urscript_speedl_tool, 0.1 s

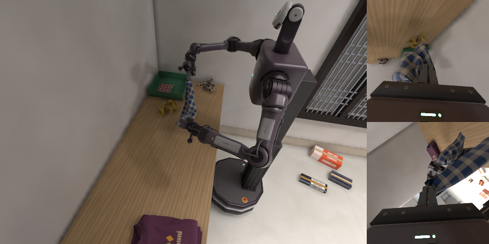R 49 687 1095, -8 27 -96, 50 84 20, 3. L 10 864 883, -44 40 81, -86 -43 -26, 2. Base. Camera 1145, 2 70 71, 100 -2 0

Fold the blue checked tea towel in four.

speedl(in_tool([0.054, 0.133, -0.033, 0.33, 0.15, 0.55]), a=5) # right
rq_move(219) # right
speedl(in_tool([-0.050, 0.114, -0.037, -0.10, 0.44, 0.40]), a=5) # left
rq_move(254) # left
set_base([0.000, 0.000, 0.00])
